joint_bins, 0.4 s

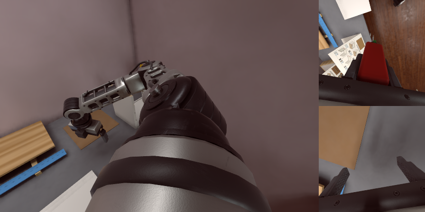R joints 50 68 -71 96 61 -74 -58, 421 -418 849, 9 -18 -98, -100 0 -9, 108. L joints 126 25 -89 102 -63 101 -71, 369 71 1231, 15 8 -99, -50 86 -1, 42. Torso joints 466. Base. Head -80 39. Camera 55 -84 1350, 14 -76 -63, -98 -18 0

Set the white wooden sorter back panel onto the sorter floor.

148 95 119 30 122 155 17 250 128 128 128 129 128 128 128 73 129 128 128 128 128 128
